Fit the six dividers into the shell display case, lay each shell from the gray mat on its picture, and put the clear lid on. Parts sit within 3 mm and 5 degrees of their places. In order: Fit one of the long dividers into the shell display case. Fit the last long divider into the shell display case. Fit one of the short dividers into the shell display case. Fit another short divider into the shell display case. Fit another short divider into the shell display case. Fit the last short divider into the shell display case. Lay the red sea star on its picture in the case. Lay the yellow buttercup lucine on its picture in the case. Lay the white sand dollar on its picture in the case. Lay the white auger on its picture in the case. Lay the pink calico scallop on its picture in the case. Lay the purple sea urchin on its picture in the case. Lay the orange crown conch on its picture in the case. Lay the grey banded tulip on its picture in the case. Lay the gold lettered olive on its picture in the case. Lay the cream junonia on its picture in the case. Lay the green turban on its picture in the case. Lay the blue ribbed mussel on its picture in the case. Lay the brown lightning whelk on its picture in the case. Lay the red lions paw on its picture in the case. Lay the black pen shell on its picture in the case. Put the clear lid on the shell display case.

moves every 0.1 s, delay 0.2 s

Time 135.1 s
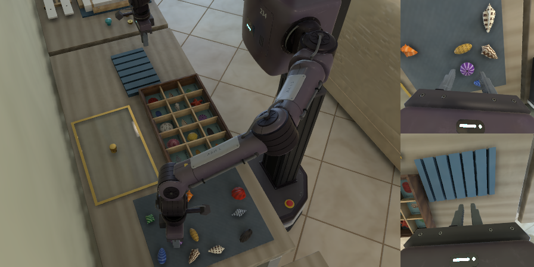C552 R439767584500600500462500592016e491677632 L482788380500600500504500400056e546682401

L502511500
L501506501
hold
hold
L502499499500500500480
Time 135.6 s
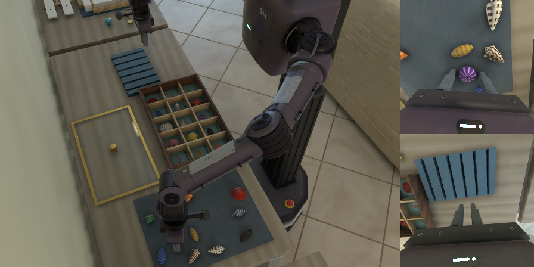C552 R439767584500600500462500592016e491677632 L482795380500600500504500400056e543686402

hold
hold
L501499501
hold
hold
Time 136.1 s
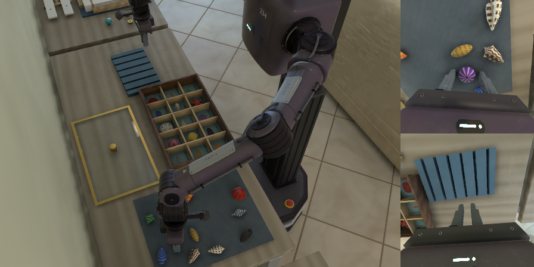C552 R439767584500600500462500592016e491677632 L482795380500600500504500400049e543687402

hold
hold
L502491500
L502481500
L502470503e505482496
L503463508
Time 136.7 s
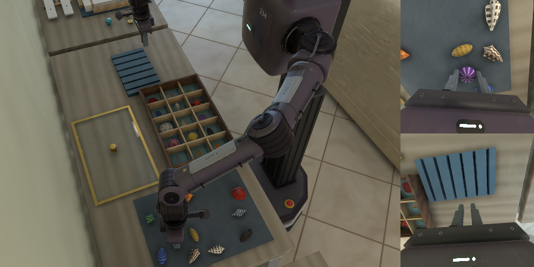C552 R439767584500600500462500592016e491677632 L482792380500600500504500400038e544686402

L505464523500502500500
L508471540500504500500
L511482553500505500500
L512491561500506500500e504492499
L512496564500507499500e496496502
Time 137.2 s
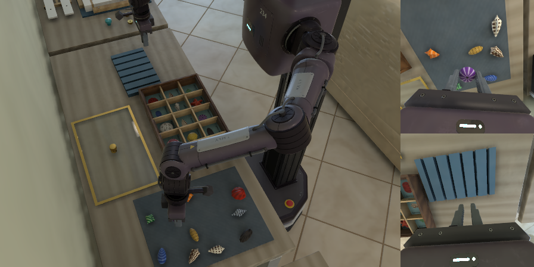C552 R439767584500600500462500592016e491676632 L484775393499600500500500400038e552675398

L512498565500507499500e492500503
L512500564501506500500e488502505
L512500564501506500500e483502507
L513500564501506500500e477503511
L512500564500506500500e472502514
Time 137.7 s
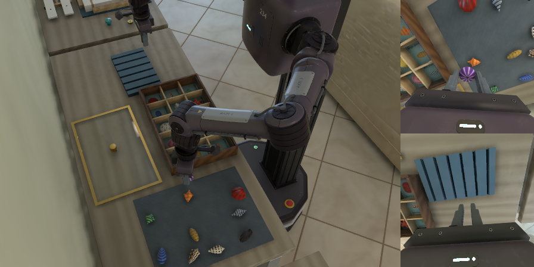C552 R439767584500600500462500592016e491677632 L490774429500600500487500401038e551674398

L512500564500507500500
L512500564501507500500
L513499563501506500500
L513499563500506500500e462505536
L512500563500506500500e461504540
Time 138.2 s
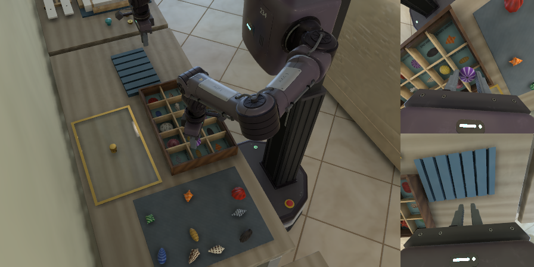C552 R439768584500600500462500592016e491676631 L495774465500600500475500403038e535676407

L512500562501506500500
L512504557501506500500
L510509549500505500500e475506544
L507515536500504500500e481500539
L505520522e489504526
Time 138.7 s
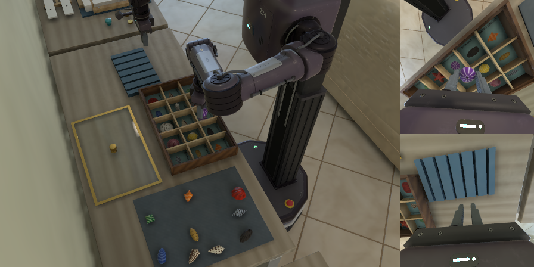C552 R439767585500600500462500592016e491677632 L501776499500600500464500407038e515680429

L503517510501501500500
L502510502
L502505499
L501501499
hold
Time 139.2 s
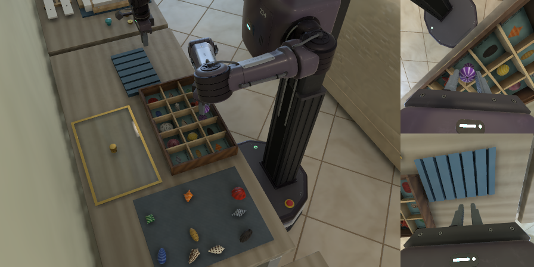C552 R439767584500600500462500592016e491677631 L502784508500600500461500408038e509683441

hold
L501504499
L501509499
L501513499
L501515500
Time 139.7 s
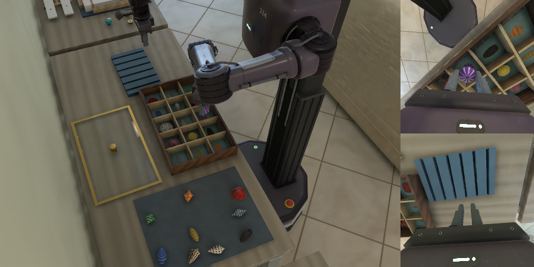C552 R439767584500600500462500592016e491677631 L502785508500600500461500408038e509684441

L502515500
L502513499
L501508499
L501504500500500500508
L502502500
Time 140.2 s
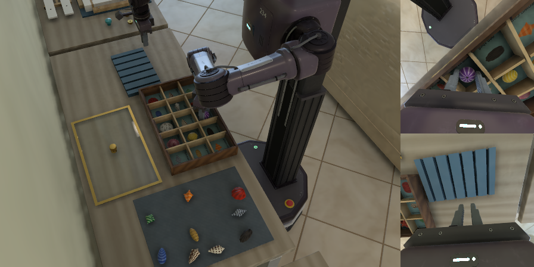C552 R439767584500600500462500592016e491677631 L502793507500600500461500408038e509689443

hold
hold
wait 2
L501490500
L501480499e499487498
L501471496500501501500e500480495
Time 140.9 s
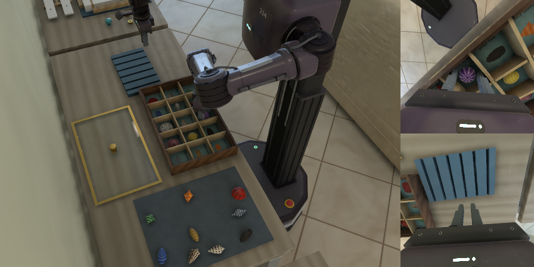C552 R439767584500600500462500592016e491677631 L502794508500600500461500408046e509690443

L499465491500504501500e502476490
L497467474500510500500
L495474457500517500503
L492484444500522500500
L491494436500525500500e530480457
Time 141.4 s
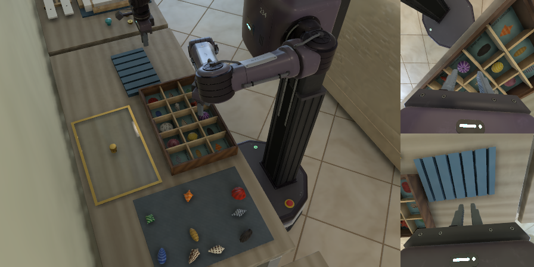C552 R439768585500600500462500592016e491677631 L501779502500600500454500411046e511678436

L492498434500527499500e533482460
L491499435499527500500e533485466
L491500435499527500500e532487472
L491500434500527500500
L490499434500527500500e533499476
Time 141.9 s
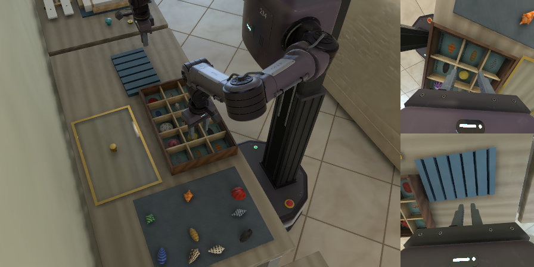C552 R439767584500600500461500592016e491677631 L497775468500600500419500442049e529667413

L490499435500527501500e532508478
L493502440500525500500e525510484
L494505447499522500500e518511489
L495511461499516501500e509513494
L497517475499511500500e499512499
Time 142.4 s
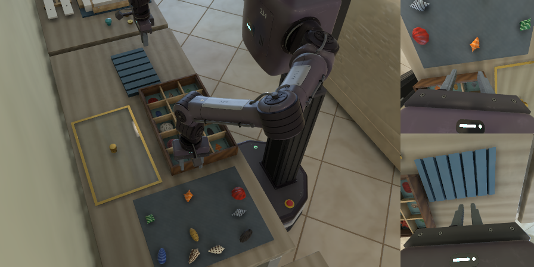C552 R439767584500600500462500592016e491677632 L492775432500600501401500488049e548667400

L499515488499506500500
L500510497
hold
hold
hold
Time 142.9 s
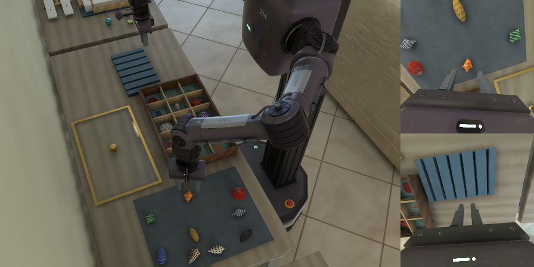C552 R439767584500600500462500592016e491677632 L490782420500600500400500506049e550673399

hold
L501500500
hold
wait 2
L501505500500501500500
L501511499
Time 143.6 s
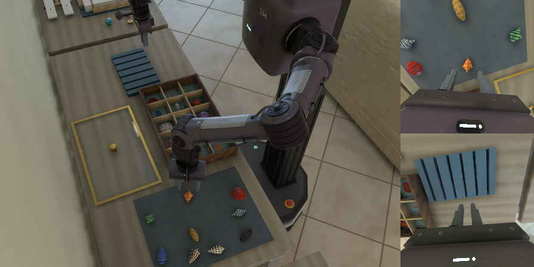C552 R439767584500600500462500592016e491677632 L490782420500600500400500506049e549673399

L501517499500501500500
L501520500
L501519500500501501500
L500516500
Re496500498 L501511499e498511501
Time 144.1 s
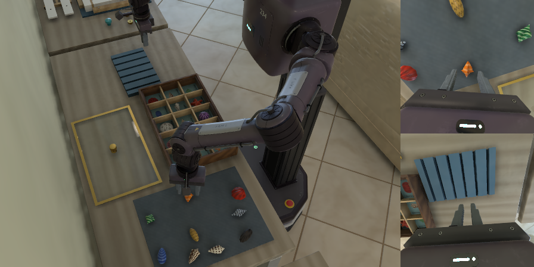C552 R439767584500600500462500592016e491677632 L490791420500600500400500508049e547676400

L501506499e501510500
hold
L501500500
hold
L501499500500500500480
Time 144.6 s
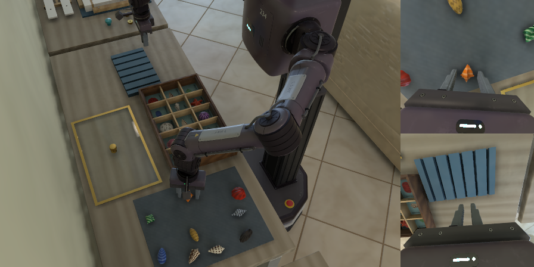C552 R439767584500600500462500592016e491677632 L490795419500600500400500508049e547681400

hold
hold
hold
hold
hold
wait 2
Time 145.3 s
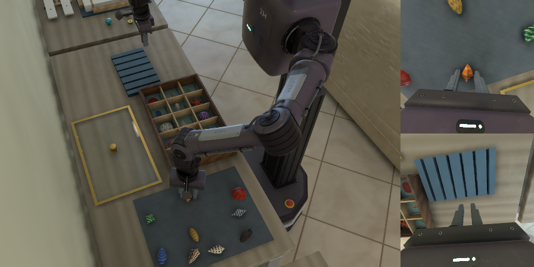C552 R439767584500600500462500592016e491677632 L490795420500600500400500508033e547681400

L502491500
L502481500500501500500
L503470503500505500500
L505463507500510500500
L509464514500521500500
L513471521501533499500
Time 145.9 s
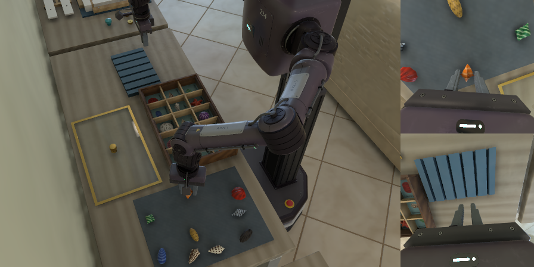C552 R439767584500600500462500592016e491677632 L490787420500600500401500512033e549677399

L515482526500540499500e498485502
L517492528500542500500e496487503
L517497529500543500500e497500501
L517499528500543500500e496506501
L517500528500543500500
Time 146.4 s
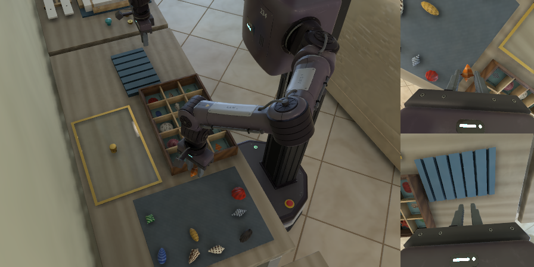C552 R439767584500600500462500592016e491677632 L496774432500600500426500568033e552668398

L517500528501544500500
L517500528501544500500
L517500528500543500500e485494508
L517499528500543500500e482493511
L517499528500543500500e482495511
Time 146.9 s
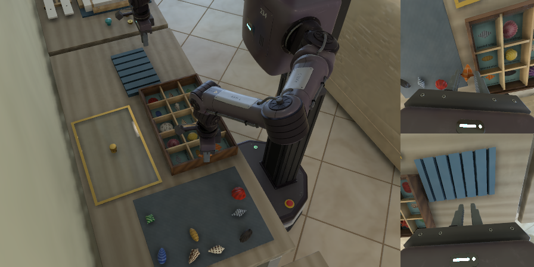C552 R439767584500600500462500592016e491677632 L505774448500600500502500600033e548669400

L517500528500543500500e480496513
L517500527500542500500
L515503524501537500500
L513508520501531500500
L509516513500521500500
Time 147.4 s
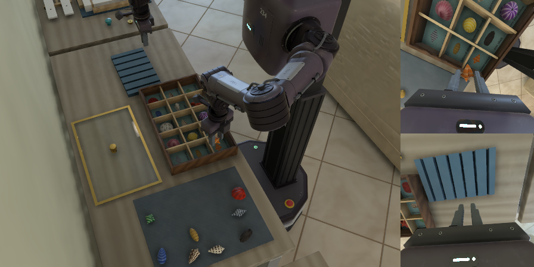C552 R439767584500600500462500592016e491677632 L514774464500600500575501566033e538666406

L506521507500512500500
L503518503500505500500
L501511500
L501505499
hold
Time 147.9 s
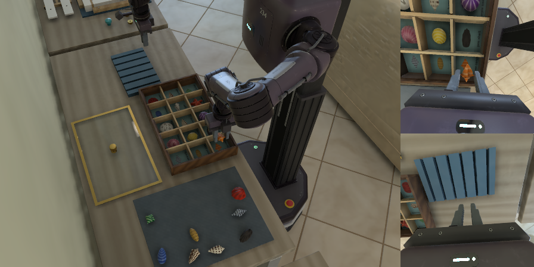C552 R439767584500600500462500592016e491677632 L517783471500600500594500535033e530671411

hold
L501503500
L501508500e499510500
L501513499e502518497
L501516499e501518497
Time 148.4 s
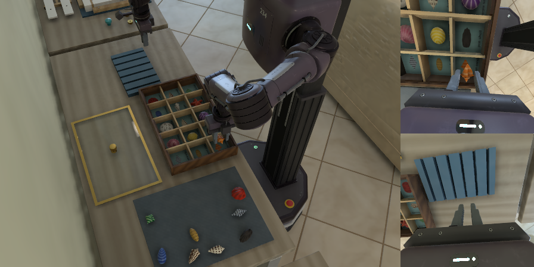C552 R439767584500600500462500592016e491677632 L517785471500600500593500536033e530673412

L502515499
L502513500
L501509500
L501504500500501500510
L501502499500500500506
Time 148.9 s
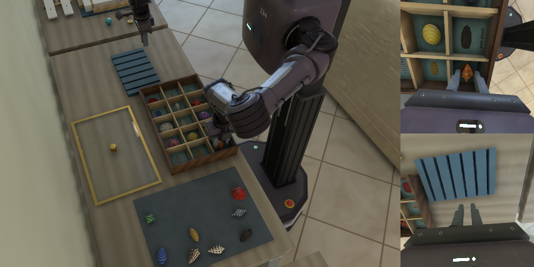C552 R439767584500600500462500592016e491677632 L517793471500600500593500536033e530681411

hold
hold
L501499500
hold
hold
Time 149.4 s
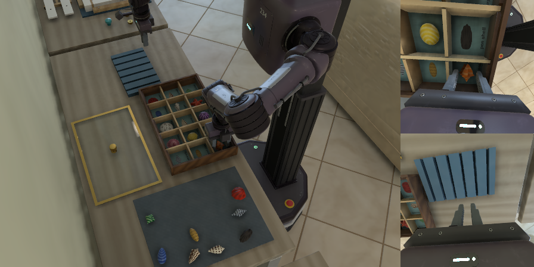C552 R439767584500600500462500592016e491677632 L517794471500600500593500536040e529681412

hold
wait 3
L501491499
L501482499
L502472498500499500500
L503466493500496500500
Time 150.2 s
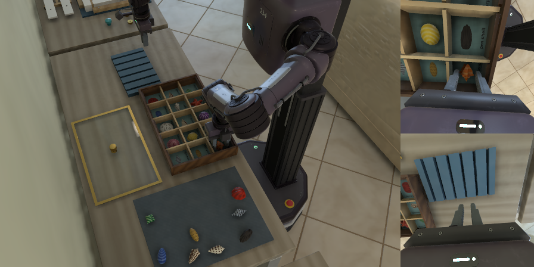C552 R439767584500600500462500592016e491677632 L517792471500600500593500536039e530680411

L506468478500486500500
L509474461500475500503
L512484448500466500500
L513493441500460500500
L514498438500459500500e575511478
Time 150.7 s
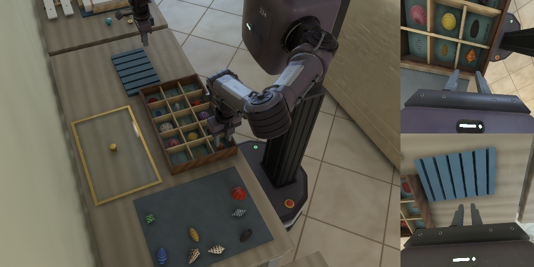C552 R439768585500600500462500592016e491677632 L519776462500600500584500555039e544670402

L514500438500459500500
L514501438500458500500
L513500439499459500500
L512502444499463500500
L511506452500468500500
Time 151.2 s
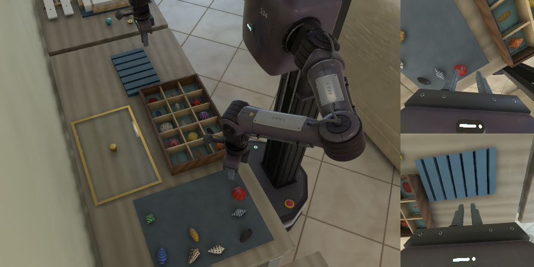C552 R439767584500600500462500592016e491677632 L527775428500600501520499598042e584675393

L508512465500476500500
L505516478499485500500
L503514490499493500500
L501509497
L501504500
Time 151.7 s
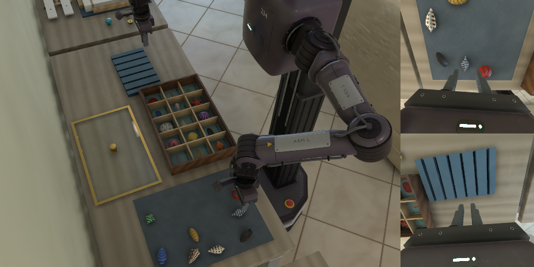C552 R439767584500600500462500592016e491677631 L532780405500600501466499594042e598679395

L501501501
L501500501500500500500
hold
L501500500
L500505500
L500511500500501500500
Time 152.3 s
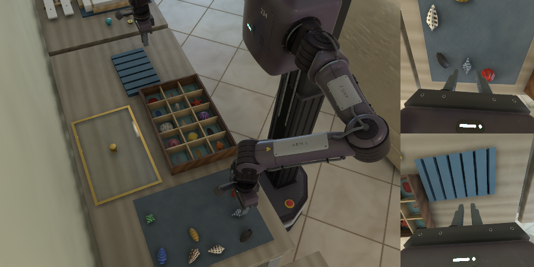C552 R439767584500600500462500592016e491677631 L532783404500600500465500594042e597679395

L501517500e490504499
L501520500e490506499
L501519500e490506499
L500516501
L501512501
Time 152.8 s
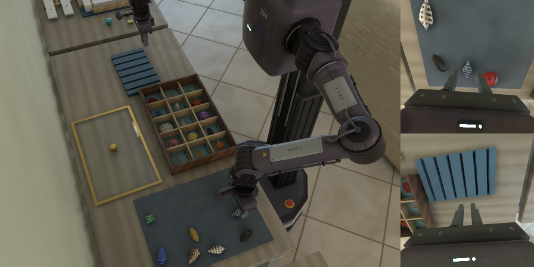C552 R439767584500600500462500592016e491677632 L532790404500600500466500594042e594680394

L501506500
L501502500
hold
hold
L501499501500500500479
